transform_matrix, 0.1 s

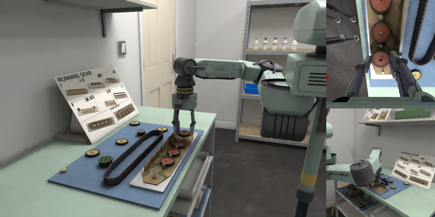R 548 -129 62, 0 0 -100, 100 0 0, 47. Base. Camera 302 706 417, 35 -89 -29, -93 -37 -1
matrix: -0.002 1.000 -0.002 0.548 1.000 0.002 -0.001 -0.129 -0.001 -0.002 -1.000 0.062; gripper: 0.047
base: 0.000 0.000 0.000

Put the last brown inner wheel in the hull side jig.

matrix: -0.002 1.000 -0.002 0.548 1.000 0.002 -0.002 -0.129 -0.002 -0.002 -1.000 0.054; gripper: 0.038
